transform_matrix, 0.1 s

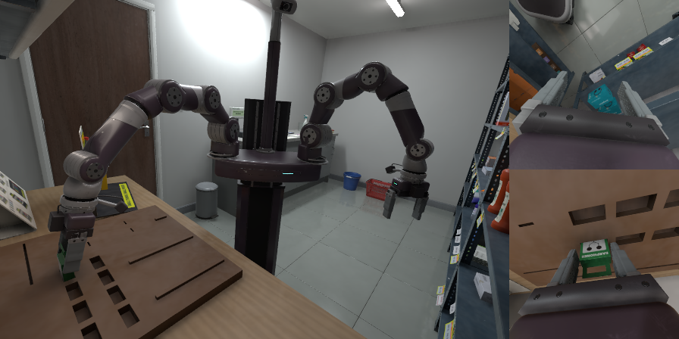R 512 -508 60, 18 -19 -97, 71 70 0, 59. L 322 432 116, 0 0 -100, 0 100 0, 94. Base. Camera 989 -123 438, -96 7 -28, 5 100 7
right matrix: -0.676 0.714 0.180 0.512 0.689 0.700 -0.190 -0.508 -0.262 -0.004 -0.965 0.060; gripper: 0.059
left matrix: -1.000 0.000 -0.002 0.322 0.000 1.000 -0.001 0.432 0.002 -0.001 -1.000 0.116; gripper: 0.094
base: 0.000 0.000 0.000

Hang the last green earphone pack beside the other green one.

right matrix: -0.676 0.714 0.182 0.512 0.688 0.700 -0.192 -0.508 -0.264 -0.005 -0.964 0.058
